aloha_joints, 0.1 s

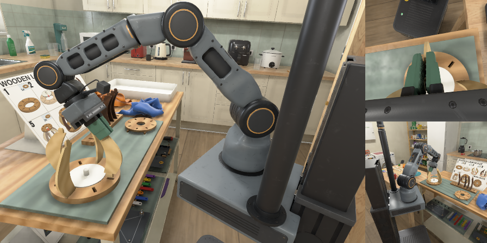R joints -40 38 81 7 98 11, 367 291 188, -54 -29 -79, -46 89 0, 6. Torso joints 542. Base. Camera -100 600 466, 51 -76 -41, -81 -58 6
[-0.702, 0.669, 1.408, 0.130, 1.708, 0.195, 0.06, 0.542, 0.000, 0.000, 0.000]

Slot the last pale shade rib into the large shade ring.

[-0.701, 0.674, 1.418, 0.130, 1.692, 0.193, 0.00, 0.542, 0.000, 0.000, 0.000]
